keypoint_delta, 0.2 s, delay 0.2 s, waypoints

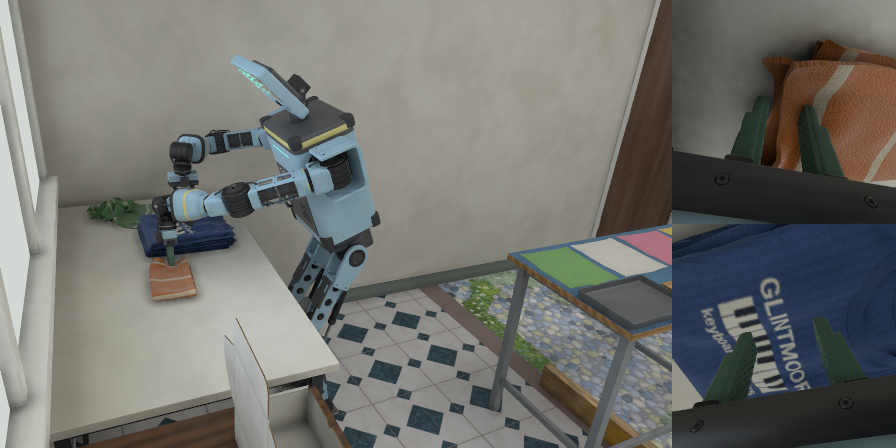R -560 825 2010, 0 100 0, 91 0 41, 50. L -545 950 1734, 11 96 -25, 38 -27 -88, 27. Base. Camera 1769, 2 40 91, 100 -6 0

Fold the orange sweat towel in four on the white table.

R500500500 L503500493496503510504498492 B500500500
